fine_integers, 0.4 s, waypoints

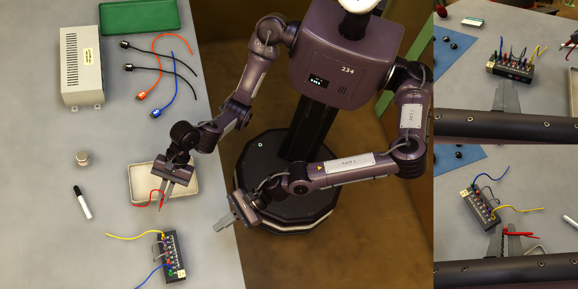R 669 -316 177, 63 -3 -78, 11 -98 13, 6. L 669 -139 141, 68 -53 -51, -62 -79 0, 0. Camera 1154 -21 1481, -48 -15 -87, -40 91 6
66873,-31614,17662,28715,2328,10099,642,66874,-13879,14077,23446,-8139,13381,0

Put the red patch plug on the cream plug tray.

62306,-34257,14949,27082,-1021,11939,0,66935,-13914,14128,23467,-8153,13355,0
